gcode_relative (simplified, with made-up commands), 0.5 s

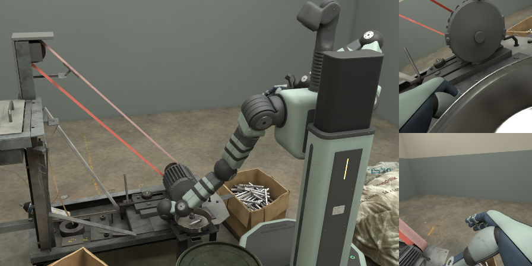R 453 -18 494, 7 76 -65, 99 -10 -1, 81, tips 13 -10 103, 18 89 104, 3 90 105, -11 90 102. L 319 448 18, 8 -40 -91, -98 -18 0, 0, tips 15 -33 105, 15 -41 105, 5 -37 60, -8 -34 53. Camera -1194 868 1130, 87 -30 -40, -32 -95 3

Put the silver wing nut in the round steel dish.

T1 G91 G1 X0.1 Y0.4 Z-0.1
T2 G91 G1 X17.5 Y-20.0 Z35.3 A4.9 B0.6 C-6.0 S20.8
T2 M100 (thumb) -0.7 27.7 1.8
T2 M100 (index) -3.3 -26.9 2.4
T2 M100 (middle) 0.0 0.0 2.4
T2 M100 (ring) 0.0 0.0 1.5
